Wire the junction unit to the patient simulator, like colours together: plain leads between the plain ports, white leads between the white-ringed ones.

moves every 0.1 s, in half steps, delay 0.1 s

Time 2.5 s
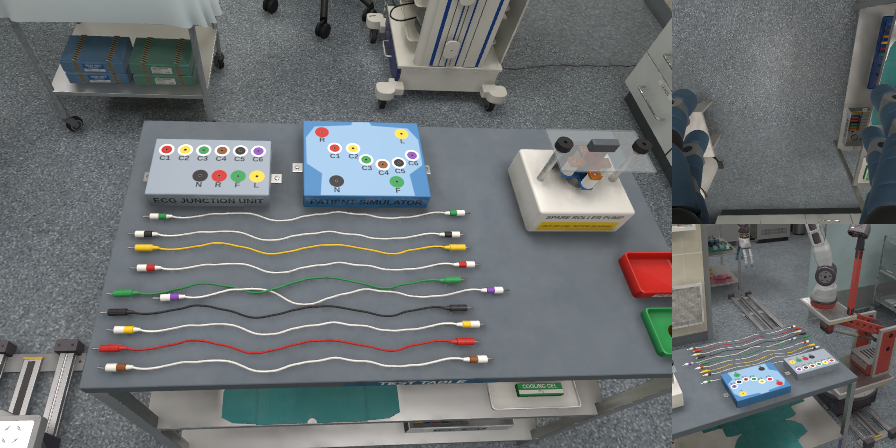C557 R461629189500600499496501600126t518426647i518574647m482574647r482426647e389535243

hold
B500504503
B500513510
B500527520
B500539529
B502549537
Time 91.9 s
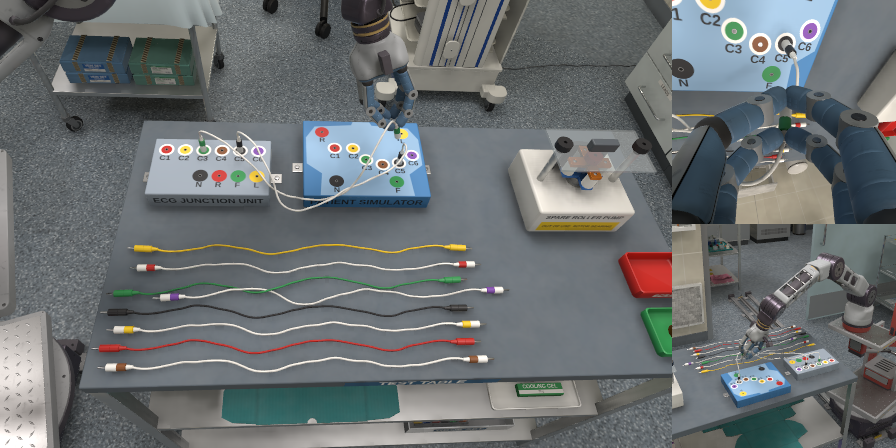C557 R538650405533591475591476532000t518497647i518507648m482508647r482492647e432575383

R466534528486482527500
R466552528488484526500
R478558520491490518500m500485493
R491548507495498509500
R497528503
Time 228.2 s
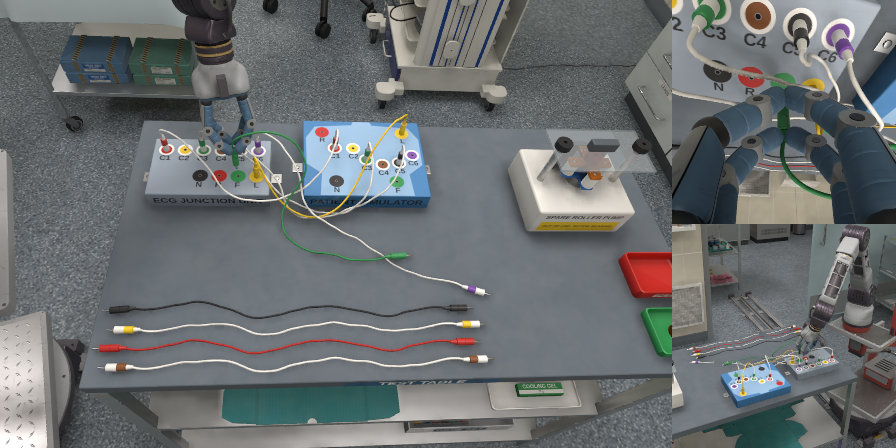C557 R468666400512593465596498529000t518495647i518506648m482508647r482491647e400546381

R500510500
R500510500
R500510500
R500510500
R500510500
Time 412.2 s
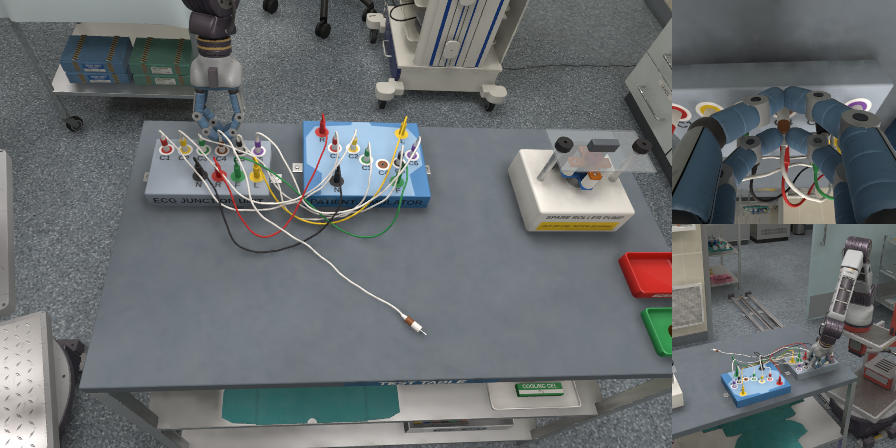C557 R460676416502592461600500504000t518494646i518506646m482508646r482491646e405556394

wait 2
R500500500500500500500
hold
Ri500491496m500489496r500512496
Rt500507497i500490495m500488495r500513495
R500500500t500508496i500489494m500487494r500514494
Ri500487494m500485493r500515493
hold
Rt500508496
hold
Rt500505497i500491496m500489495r500511495
Rt500498499i500500499m500497498r500503498
Rt500492500i500507500m500504499r500495499
Rt500492501i500509501m500506500r500494500
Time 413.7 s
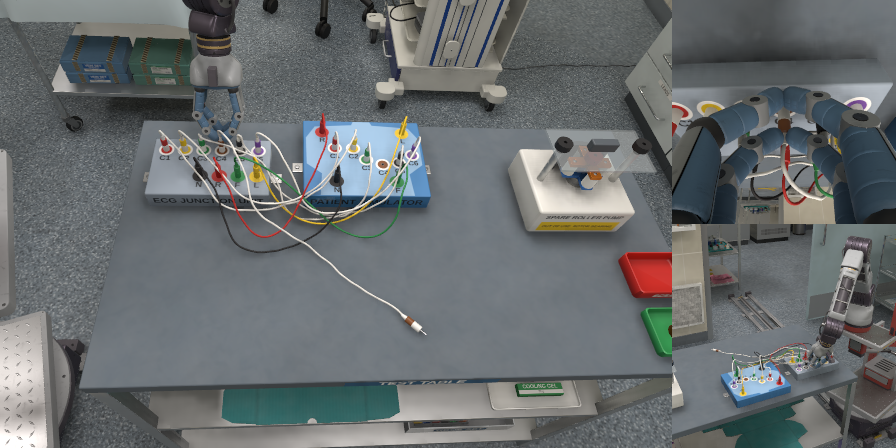C557 R460676416502592461600500504000t518493646i518506646m482509647r482492647e405555394

Rt500494501m500506500r500494500
Rm500503501
Rm500501500r500499500
hold
R502484507506498496500
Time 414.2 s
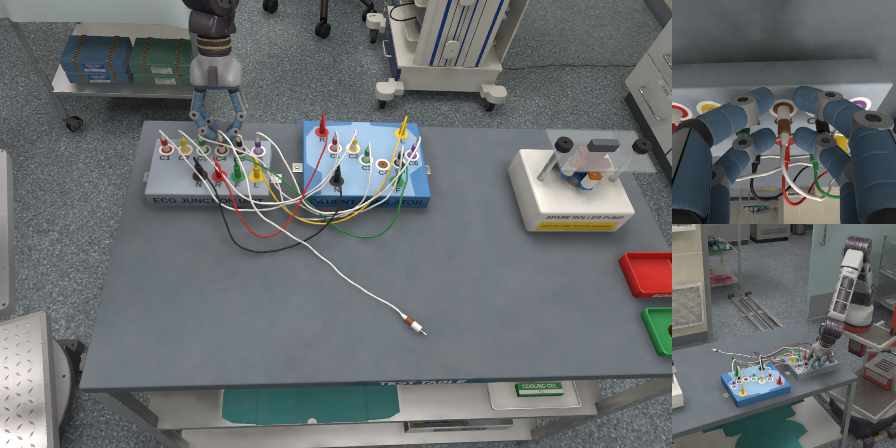C557 R460676416502592461600500504013t518485647i518514647m482515647r482485646e405555394

R503462516512498492500
R505444517519504488500
R513438511526510486500
R519438501531516486500
R523450489530518488500
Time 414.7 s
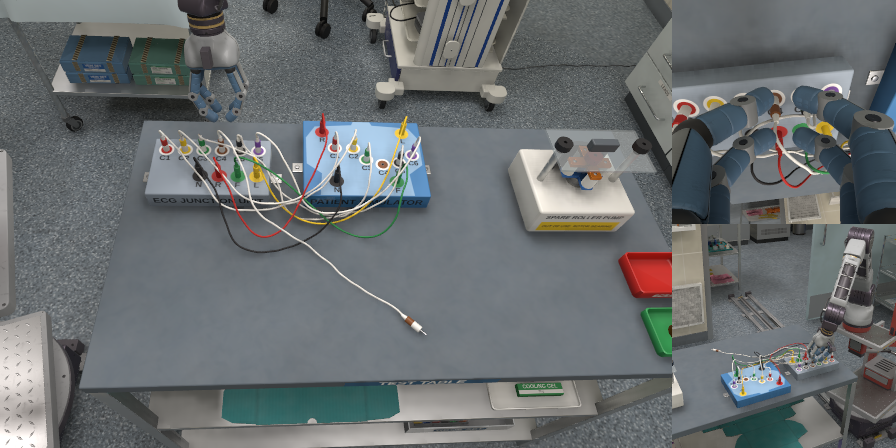C557 R462663419510597477599490499013t518485647i518515647m482515646r482485646e398548387

R528462481528520489500
R531470473527524491500
R534476466527526491500
R536484460525526490500
R537490458523528489500
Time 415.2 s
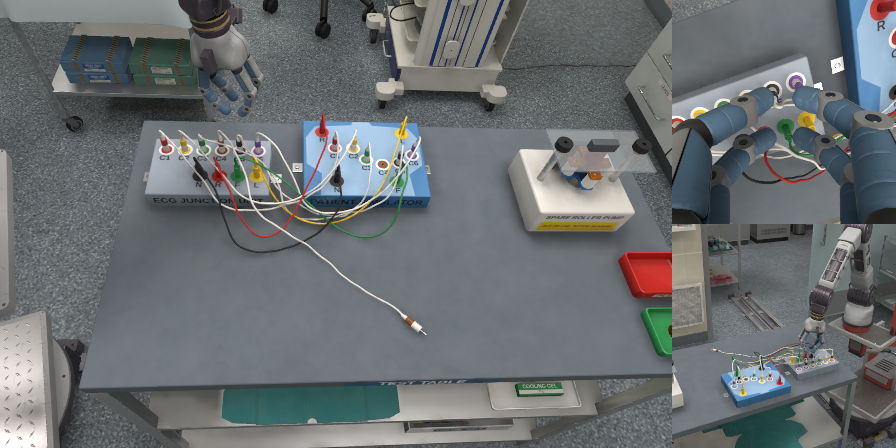C557 R471654413517599500595484474013t518485647i518515647m482515646r482485646e393540373

R537492458523528489500
R538494456521528489500
R538496456519530488500
R538496456519530488500
R536498454519530488500
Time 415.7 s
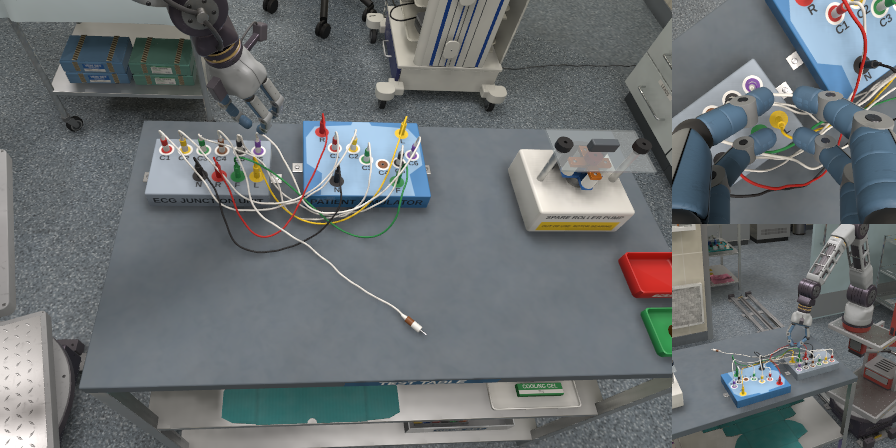C557 R482652402529595514582483445013t518485647i518515647m482515646r482485646e392538364

R539500453519530488500
R537500452518530487500
R540500451516530487500
R538502450514532486500
R538504448512532485500
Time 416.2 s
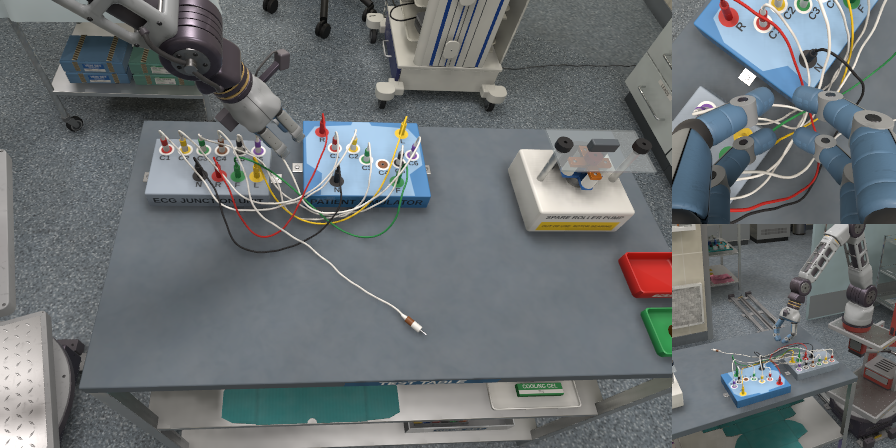C557 R493652389544588519561486422013t518485647i518515647m482515646r482485646e393537358

R538504448512532485500
R538504448512532485500
R540504449510532485500
R541504447508532484500
R541508447509534482500
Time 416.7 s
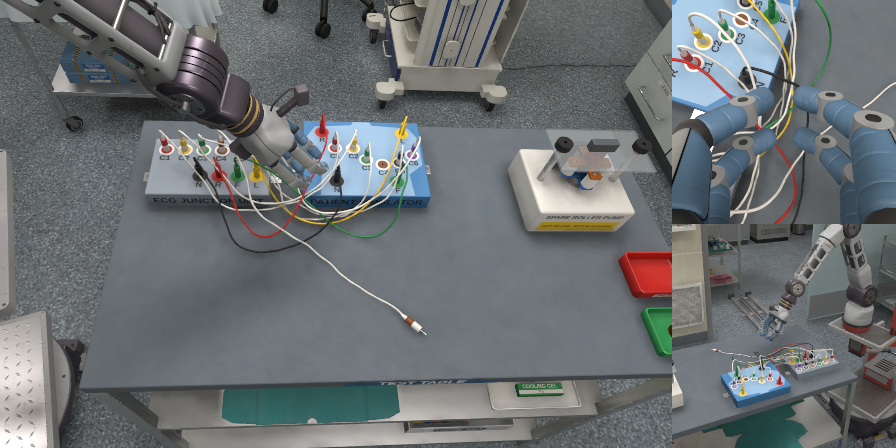C557 R504652374561578513533490406013t518485647i518515647m482515646r482485646e397539355

R540508449509532482500
R540506451506532483500
R541508451504532482500
R543510452504532482500
R543510452504530482500
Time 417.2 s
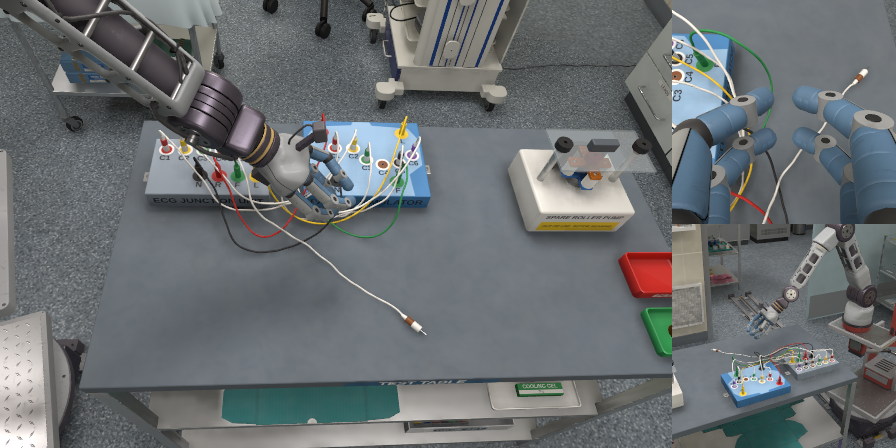C557 R516654360574567497502494400013t518485647i518515647m482515646r482485646e404542354

R541512453503532482500
R543516454500532483500
R543520454499532485500
R541524453497532484500
R540528455497534484500
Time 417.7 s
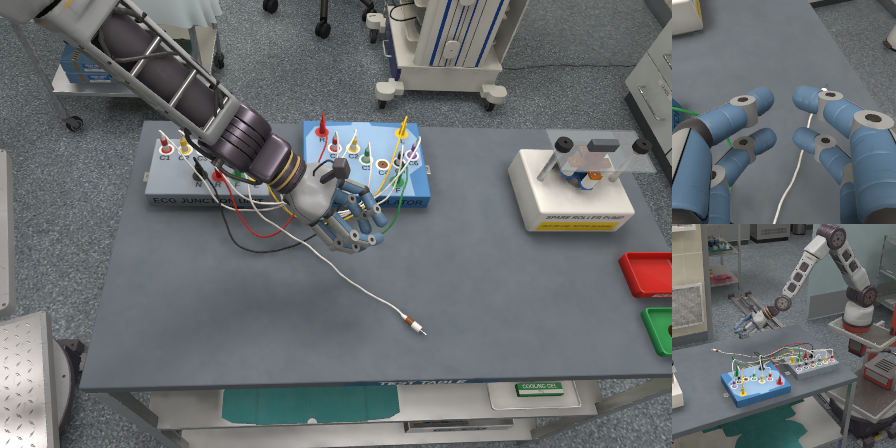C557 R528658346580555475471498404013t518485647i518515647m482515646r482485646e416550355

R541532460495534483500
R540536461495532483500
R537542463495532485500
R533550463494534487500
R531566469493528489500
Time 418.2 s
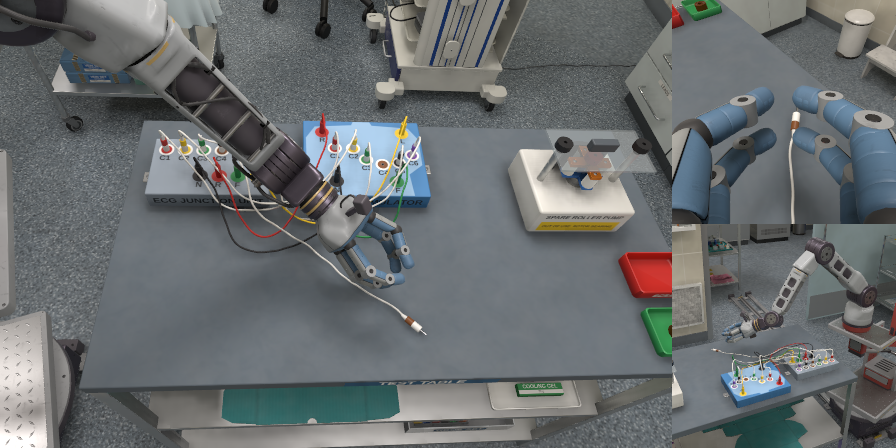C557 R539668335575542449443501418013t518485647i518515647m482515646r482485646e431565358

R530580471494522493500
R524574477496514499500
R513558488
R506530496499500502500
R501512498
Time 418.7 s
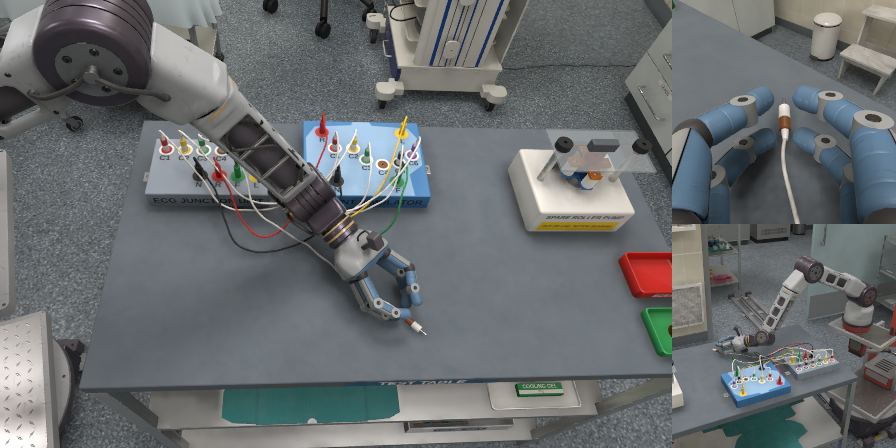C557 R545685328568538437432501427013t518485647i518515647m482515646r482485646e445585360

hold
hold
hold
R503498499
R506494496
R507492494500498500500
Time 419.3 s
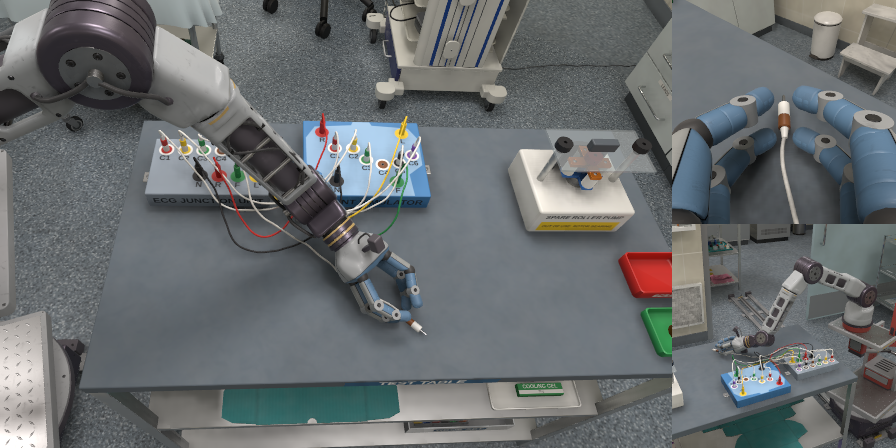C557 R545685328568538437432500427013t518485647i518515647m482515646r482485646e445586360

R506492496499498497500
R506494496
R503502497
R501508498
R500510500
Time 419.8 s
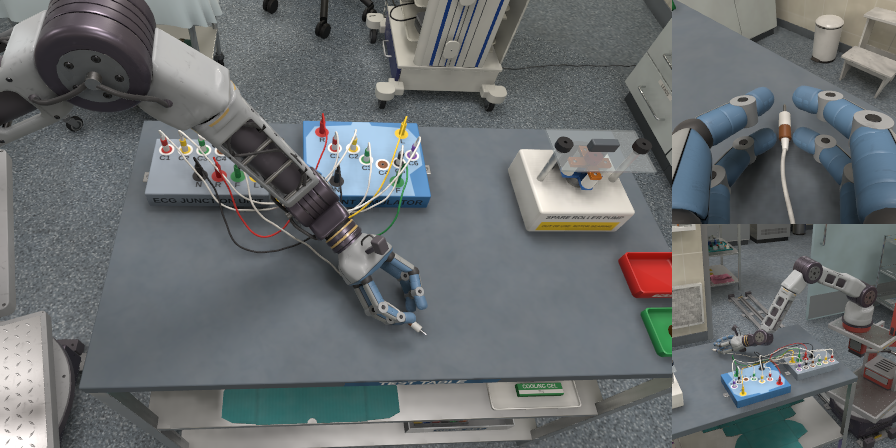C557 R546685327569537438433500426013t518485647i518515647m482515646r482485646e445586359

R500510500
R500512500
R500512500
R500510500
R500500500
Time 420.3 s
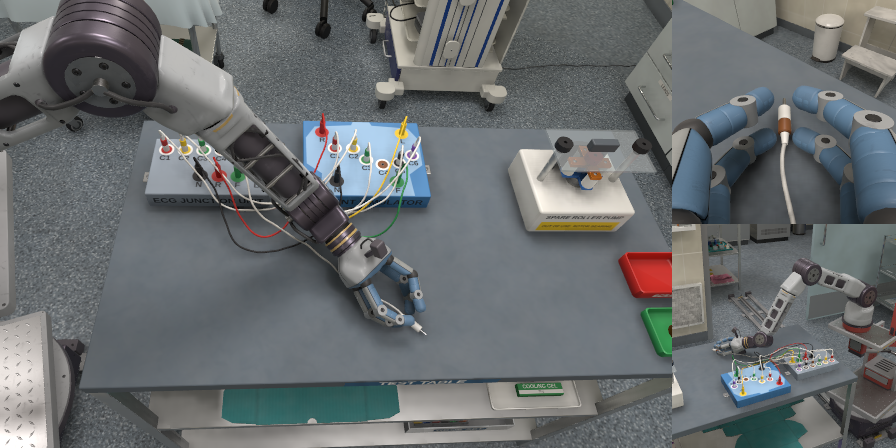C557 R546687327569537438433500426013t518485647i518515647m482515646r482485646e446588359

hold
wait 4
Rt500502500i500498500m500499500r500501500
Rt500505500i500495500m500496500r500504500
Rt500505500i500494500
Rt500505500i500494500m500495500r500504500
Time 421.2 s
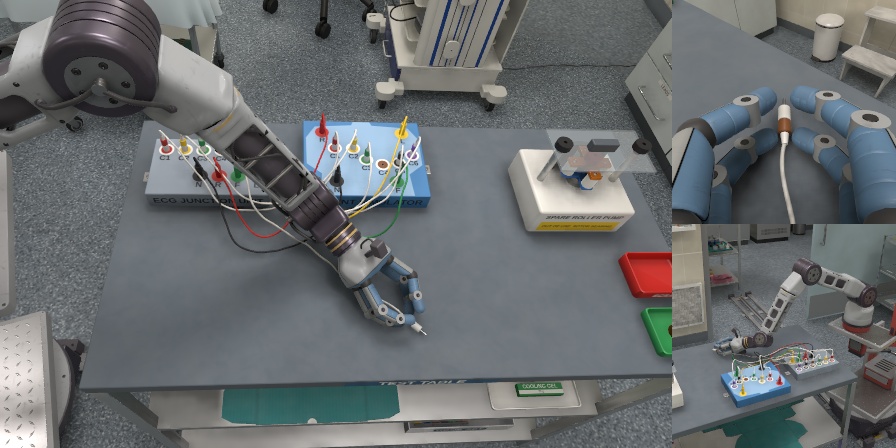C557 R546687327569537438433500426007t518489647i518512647m482513647r482487646e446588359

Rt500505500i500494500m500495500r500505500
Rt500505500i500495500m500495500
Rt500501499i500498499m500499499r500501499
R500502500t500503498i500494497m500494497r500506497
Rm500495497r500505498
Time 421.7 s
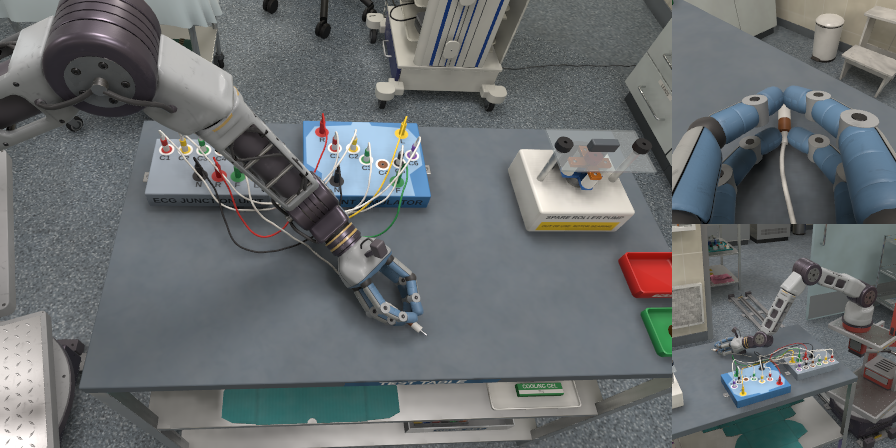C557 R546687327569537438433500426000t518493647i518507647m482510647r482490647e446588359

hold
hold
hold
R496486505r500504498
R494466511500496500500
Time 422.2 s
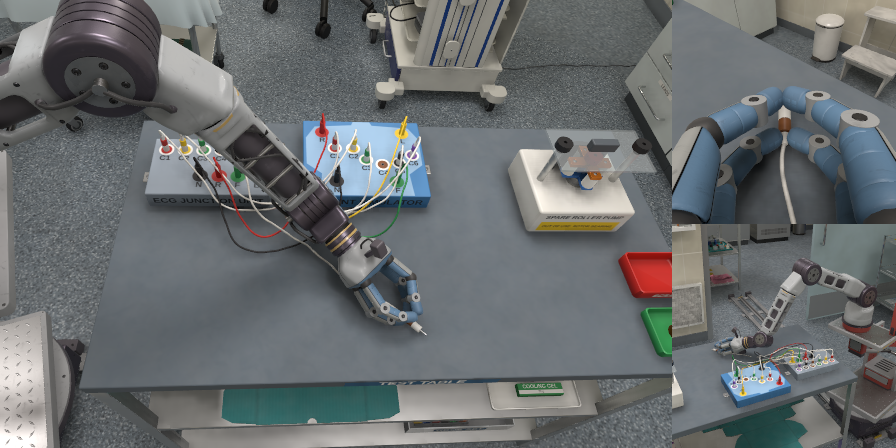C557 R546687327569537438433500426000t518493646i518506647m482510646r482491646e446588359

R491444518501488503500
R492434523502480507500
R494442521502476511500
R497458518501472515500
R499466519500470517500
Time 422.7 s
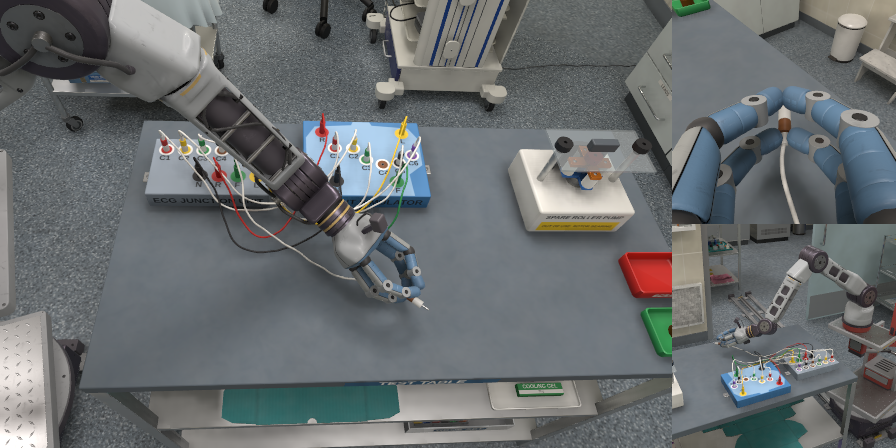C557 R545673332575542450445497416000t518493646i518506647m482510646r482491646e439574358

R499470519500470517500
R499472521499470515500
R500472523497468514500
R500474523496468516500
R500476523494468515500
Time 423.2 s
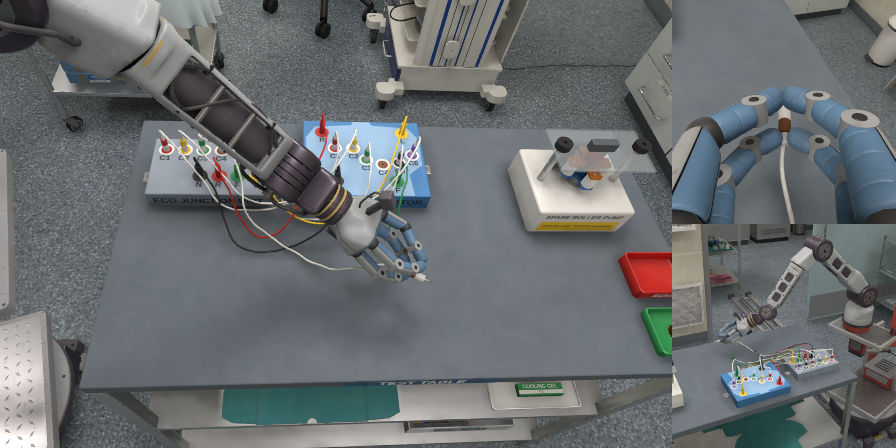C557 R545665339580553471473489404000t518493646i518506647m482510646r482491646e430563353

R501476526495468513500t500502499i500496498
R503478527495470513500
R501478526493470512500
R502480529491470512500
R502482529491470512500
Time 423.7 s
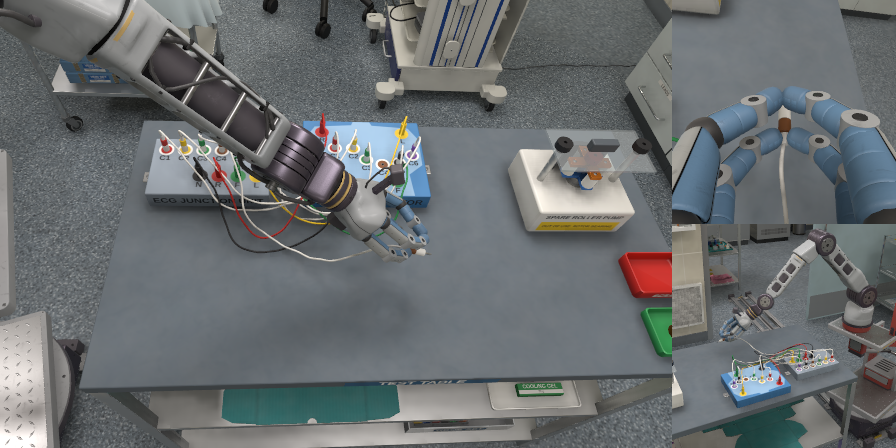C557 R544659347578562490503481402000t518493646i518506646m482510646r482491646e425558350

R502482530491468512500
R502480530490466511500
R505482534487466512500
R504482536487466512500
R501484537487468512500
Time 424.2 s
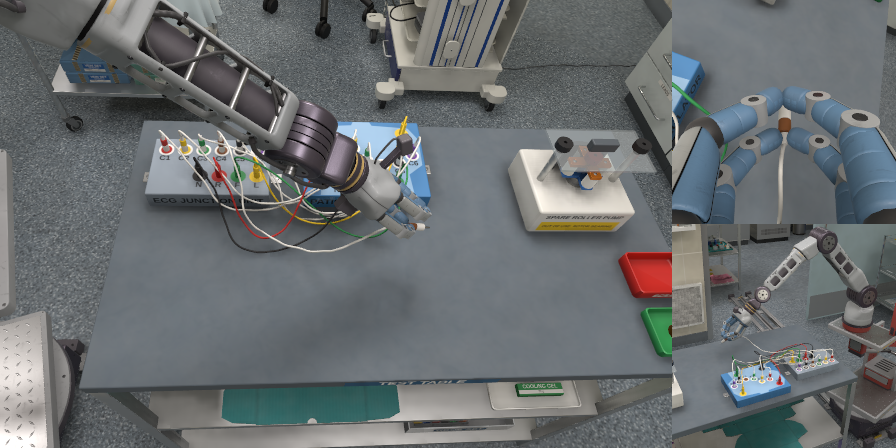C557 R545655355571570506535472411000t518493646i518506646m482510646r482491646e423556349

R501484537485468512500
R502486535485468512500
R500488534485468512500
R498488535483468511500
R498488535483468511500
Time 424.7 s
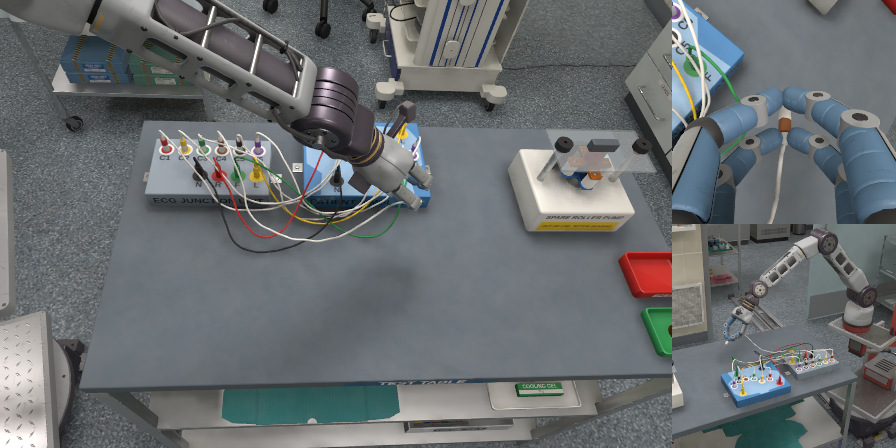C557 R544651365559579514563466430000t518493646i518506646m482510646r482491646e424556351

R499490536483468511500
R499492536481468510500
R498494535481470510500
R498494535481470512500
R498494535479470511500
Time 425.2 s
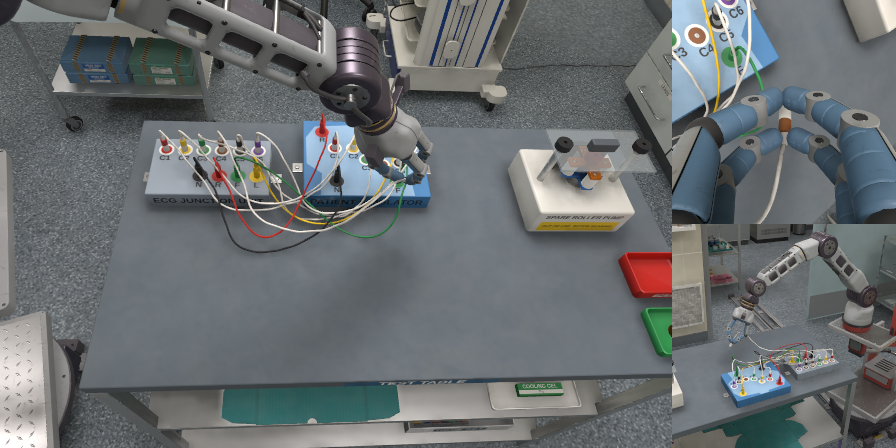C557 R543649375546587515583463459000t518493646i518506646m482509646r482491646e426559355

R498496535477472511500i500497498
R498498535477472511500
R498498535479472511500
R495498537479472511500
R495500537477474511500
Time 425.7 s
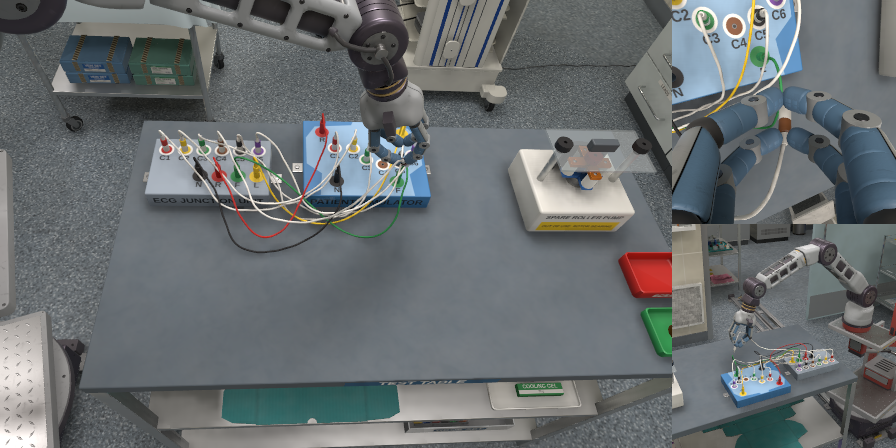C557 R542648385534594507594467491000t518493646i518506646m482509646r482491646e430565362

R495500537475474510500
R497502537474474512500
R497504537474476512500t500502499
R496506539472478511500
R494508538472478511500
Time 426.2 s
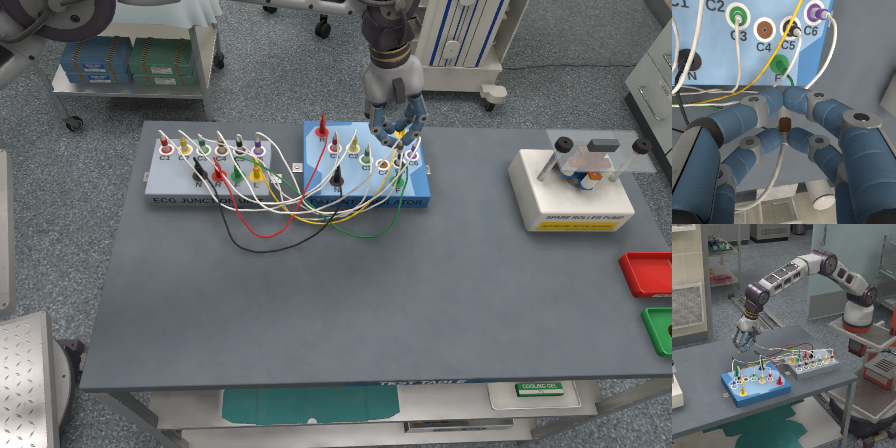C557 R540649394524597491595478520000t518493646i518506646m482509646r482491646e435574372

R495512541471478510500
R495520543471480510500
R495540549474482512500
R495560549479484509500
R498562535486490508500
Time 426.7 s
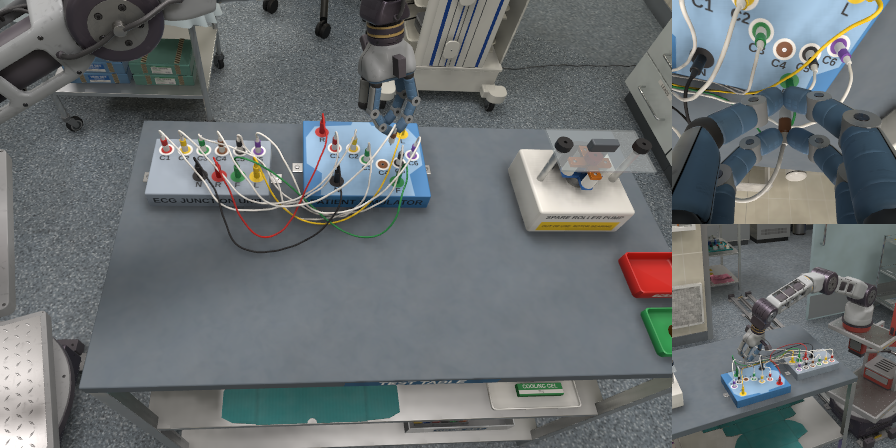C557 R539656406518594470591496542000t518493646i518506646m482509646r482491646e440590385

R498548516
R500530504499500502500
hold
hold
hold
